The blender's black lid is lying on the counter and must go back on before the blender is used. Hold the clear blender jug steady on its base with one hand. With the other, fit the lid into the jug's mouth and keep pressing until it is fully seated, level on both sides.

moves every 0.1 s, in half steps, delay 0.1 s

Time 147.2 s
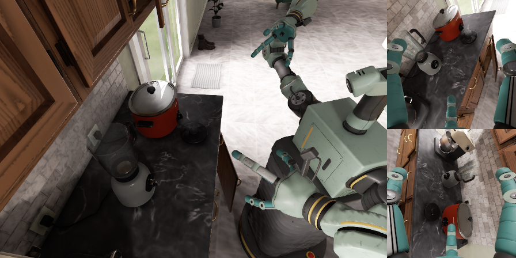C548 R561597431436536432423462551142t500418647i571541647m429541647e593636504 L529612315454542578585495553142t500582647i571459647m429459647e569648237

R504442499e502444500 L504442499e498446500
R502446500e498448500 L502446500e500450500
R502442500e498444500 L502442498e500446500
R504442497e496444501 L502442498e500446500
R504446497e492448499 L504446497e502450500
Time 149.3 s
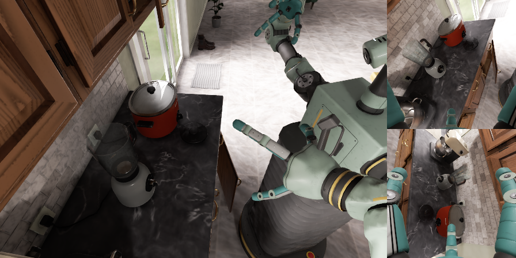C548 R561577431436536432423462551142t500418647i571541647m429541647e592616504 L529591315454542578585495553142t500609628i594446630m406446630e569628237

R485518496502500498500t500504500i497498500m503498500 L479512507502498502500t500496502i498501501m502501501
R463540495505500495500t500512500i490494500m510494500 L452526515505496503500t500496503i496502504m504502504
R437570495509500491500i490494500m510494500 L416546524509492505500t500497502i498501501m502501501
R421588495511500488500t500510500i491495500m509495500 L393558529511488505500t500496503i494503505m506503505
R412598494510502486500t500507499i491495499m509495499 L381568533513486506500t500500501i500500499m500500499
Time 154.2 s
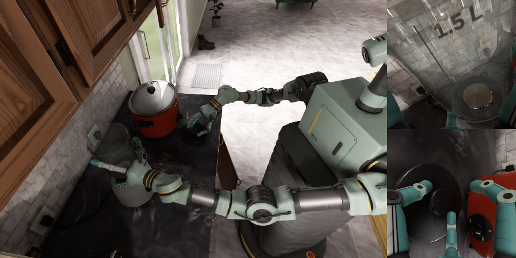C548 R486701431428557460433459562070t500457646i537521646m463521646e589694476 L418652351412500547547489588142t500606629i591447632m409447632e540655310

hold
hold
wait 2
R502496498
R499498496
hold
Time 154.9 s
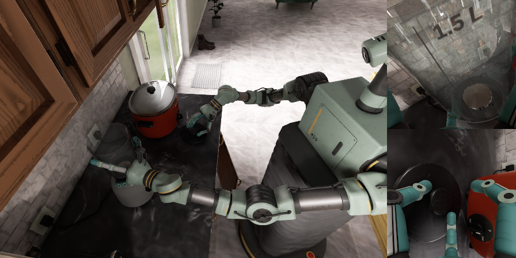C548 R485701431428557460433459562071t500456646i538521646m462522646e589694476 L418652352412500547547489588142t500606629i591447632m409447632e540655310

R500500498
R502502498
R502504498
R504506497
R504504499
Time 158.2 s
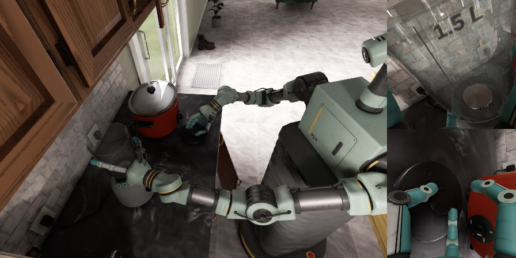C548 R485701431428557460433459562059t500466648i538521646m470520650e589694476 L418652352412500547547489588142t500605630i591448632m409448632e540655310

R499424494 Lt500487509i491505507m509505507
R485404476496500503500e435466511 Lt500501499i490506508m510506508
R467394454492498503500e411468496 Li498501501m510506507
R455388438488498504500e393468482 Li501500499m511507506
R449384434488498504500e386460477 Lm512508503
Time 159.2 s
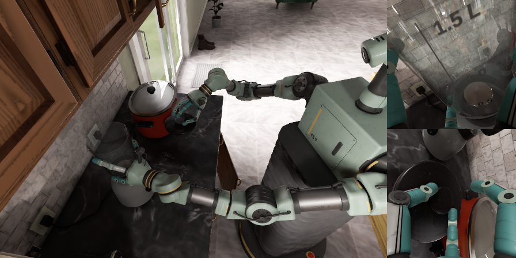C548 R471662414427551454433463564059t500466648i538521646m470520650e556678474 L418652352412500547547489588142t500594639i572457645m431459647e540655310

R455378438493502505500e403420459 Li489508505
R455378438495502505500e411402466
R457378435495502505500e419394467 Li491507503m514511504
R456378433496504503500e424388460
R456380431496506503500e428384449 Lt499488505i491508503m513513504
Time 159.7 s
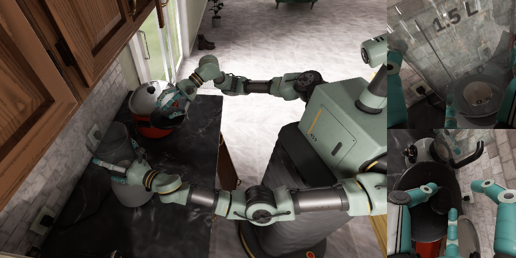C548 R461637401425547453435464567059t500466648i538521646m470520650e536660466 L418652352412500547547489588142t500594640i569458647m433459648e540656310

R452382428498508500500e436374448
R449388424500510500500e443368441
R442398417504512499500e448366428
R437412410508516497500e455362411 Lt499488506i493508503m513514504
R428434401511520494500e461366390 Lt499488506
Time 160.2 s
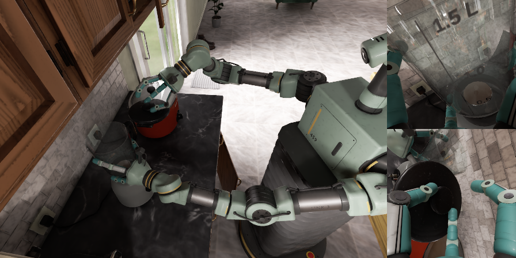C548 R449614386423547457439465571059t500466648i538521646m470520650e523633455 L418652351412500547547490588142t500594639i568458647m433460648e540656310

R419454396515524492500e470370369 Lt498488506m512514504
R417476398517528490500e480384351 L512494496t498488506i494507503m513514504
R418486404517530490500e489398332 L513496494t498487506
R426498415513524494500e498426339 L513498490t498487506
R437510424508514497500e500462353 L514500488t498487506
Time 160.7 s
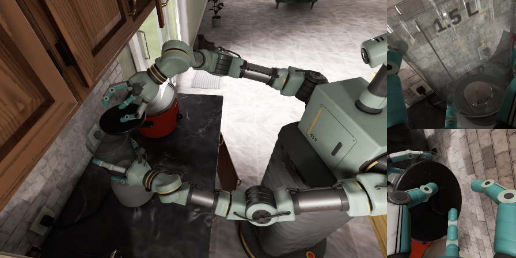C548 R431606366420556476450461577059t500466648i538521646m470520650e517606429 L418652351412500547547489588142t500594639i568458647m433460648e540656310

R453518440 L514500486t498487506i495507503m513514504
R470518458 L514500488t498487506
R486514474 L515498490t498487506
R496506488 L513498494t498487506m512514504
L512498496t498487506i495506502
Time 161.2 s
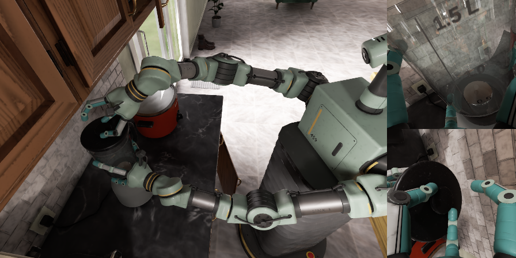C548 R421608355420558484454459579059t500466648i538521646m470520650e518601408 L418652349412499547547489588142t500594639i569458647m433460648e540658308

Lt498487506m512515504
Lt498487506
Lt498487506
Lt497487506
Lt497487506i496506502
R506500501 Lt497487506
Lt497487506
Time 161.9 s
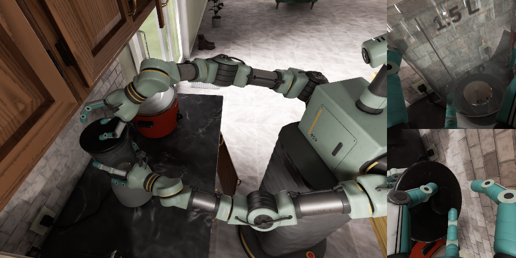C548 R420609354420558483454459579059t500466648i538521646m470520650e518601407 L419652349412500547547489588142t500594639i570459647m434460648e540658307

Lt497487506
Lt497487506
Lt497487506
Lt497487506
Lt497487506
R503502506 Lt497487506
R499506508 Lt497487506
R499514510 Lt497487506
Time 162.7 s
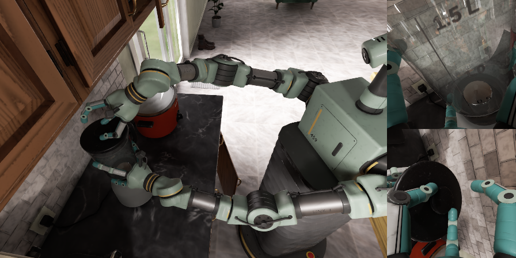C548 R420610354420558483454459579059t500466648i538521646m470520650e517602408 L418653349412500547547489588142t500594639i570458646m434460648e540658307

R501518506 Lt497487506
R505522503e496512503 Lt497487506
R504526501e496510503 Lt497487506
R506526501 Lt497487506
R506522499 Lt497487506
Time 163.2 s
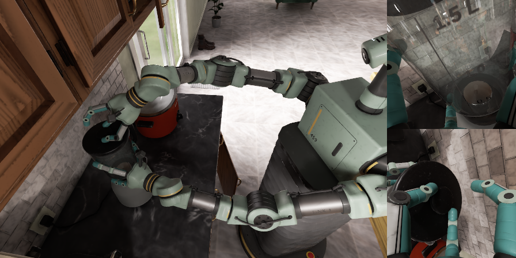C548 R420615355420558483454459579059t500466648i538521646m470520650e517604410 L418653349412500547547489588142t500594639i570458646m434460648e540658307

R506514499 Lt497487506
Lt497487506
Lt497487506
Lt498487506
Lt498487506
R502508500 Lt498487506
R502518502494500497500 Lt498487506i496506502
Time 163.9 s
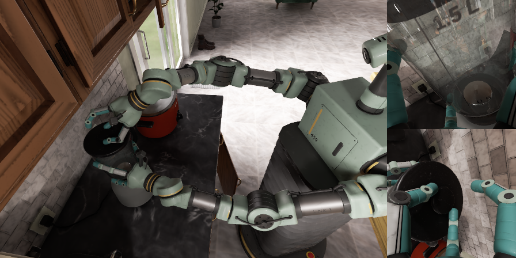C548 R420616355420557483454459579059t500467648i538521646m471521650e516605412 L419653349412500547547489588142t500594639i570458646m434460648e540658308

R501528504487500496500 Lt498487506
R501540506481500495500 Lt498487506
R499550506481500493500 Lt498487506
R497556506485500492500 Lt498487506
R497560505491500493500t500503499 Lt498487506
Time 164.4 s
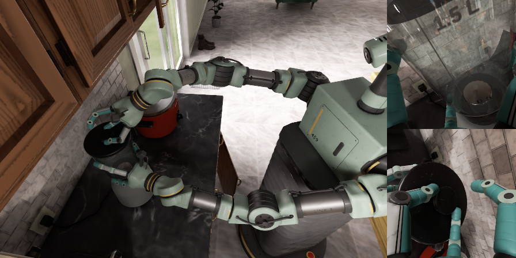C548 R421618355420555477454468583056t500469647i538521646m477526648e516608415 L419652349412500547546489588142t500594640i570458646m434460648e540658308

R495562505m500487500 Lt498487506
Lt498487506
Lt498487506
R491560505 Lt498487506
Lt498488506
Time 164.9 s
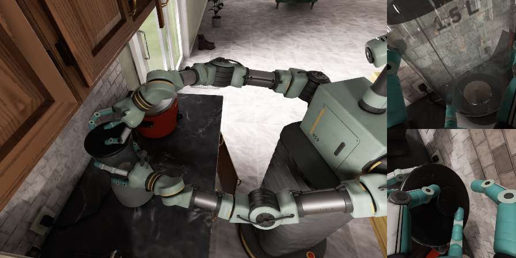C548 R421619355420554475454471584055t500471646i538521646m480529647e515610417 L420652349411500546546489588142t500594640i570458646m434460648e540657308

Lt498488506
Lt498488506
Lt498487505
Lt498487505
L500500502500500500500t498488505
Lt498488505
Lt498488506
Lt498488506
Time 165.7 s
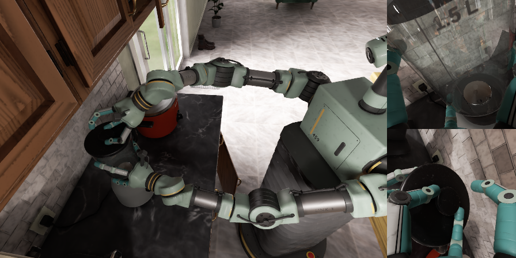C548 R421619355420554475454471584055t500471645i538521646m480529647e515610417 L420652349411500546545489588142t500594640i570458646m434460648e540657309

R491558507m499489500 Lt498490504i497505502m511510503
R491540507m500496500 Lt499496502i499502501m503505502
R491520507t500499500m499500500 Lt500500499i501500500m499500500
R491500507t500497500i502501500m498500500 L500500500t500502499i501499500m498500500
R493482509t500495501i503502500m496500500 Lt500503498i503499499m497499499
R497470506t500494501i505503500m495501500 Lt500503498i503498498m496498498
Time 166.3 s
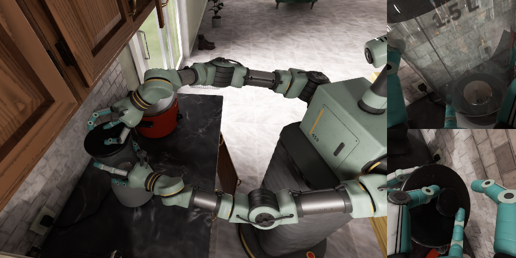C548 R420619355421557475453472584057t500471645i538522646m480531647e515609416 L419653349411500546546489588142t500596638i572457646m433458648e540657309

R503462506502500500500t500484501i510506500m482501499 L508494499t500506494i511495492m487494491
R510462501t500478500i512507500m480500499 L521488493t500512489i517491487m479490486
R512466498t500482500i508505500m483498499 L535486487500502500500t500512489i521489484m476488483
R510466497t500493500i502501500m490496500 L553490476t500508493
R507464495i497498500m496496500 L568494468500502500500t500503498i509496493
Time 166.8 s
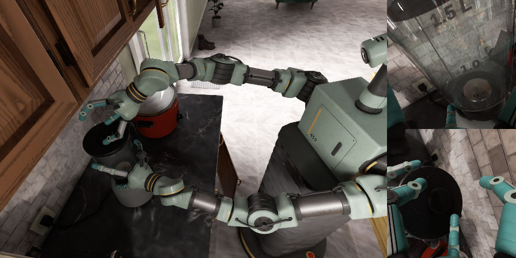C548 R420613356422557476453472584091t500447646i550529646m459530646e516604414 L420653348412500547546489588142t500607628i590447633m411448634e541659306

R527468492i495497500m498496500 L582498462
R559476486i495497500 L587496458t500501499
R592484481 L582494463m499500499
R610486479 L571494470
R610486479 L546494482
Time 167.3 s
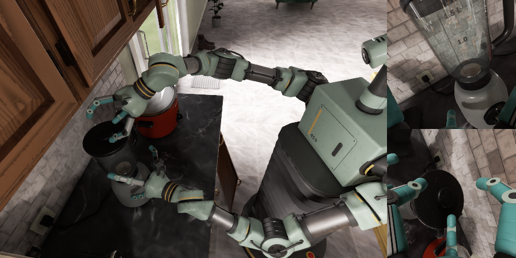C548 R429608354422557476453471584086t500449646i545526646m456525646e518600417 L435653340412500547547489588142t500609627i595445629m406445629e550676293

R596490481 L525496491
R563494485e501498508
R531498492e498504498
hold
hold
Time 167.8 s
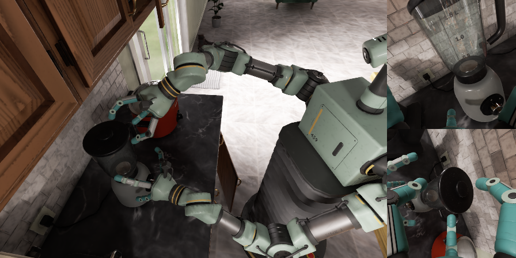C548 R444606350422557476453471584086t500449646i544525646m456525646e519598424 L439653338412500547547489588142t500609627i595445629m406446630e553680290

hold
hold
hold
R504496499 L504496501
R504496497 L505498503
hold
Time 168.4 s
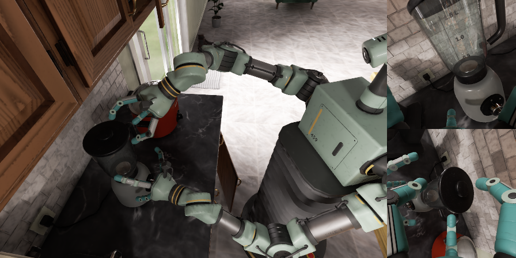C548 R444606351422557476453472584086t500449646i544525646m456525646e519597424 L439653338412500547547489588142t500609627i595445629m406446630e553680290

hold
L504496501
hold
hold
hold
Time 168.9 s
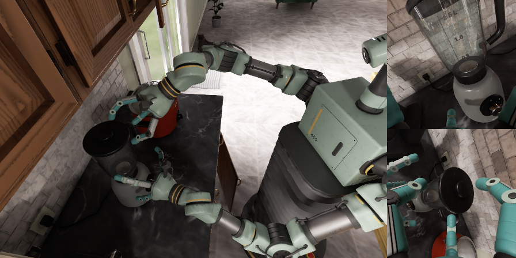C548 R444606350422557476453472584086t500449646i544525646m456525646e519597424 L439653339412500547547489588142t500609627i595445629m406446630e553680290

hold
hold
hold
hold
hold
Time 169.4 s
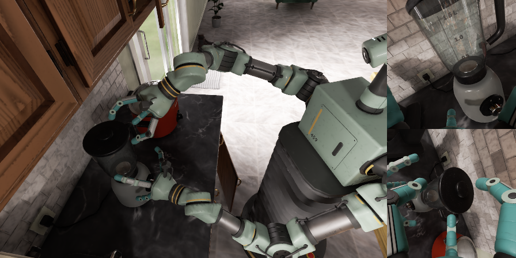C548 R444606350422557476453472584086t500449646i544525646m456525646e519597424 L439653339412500547547489588142t500609627i595445629m406446630e553680290

done
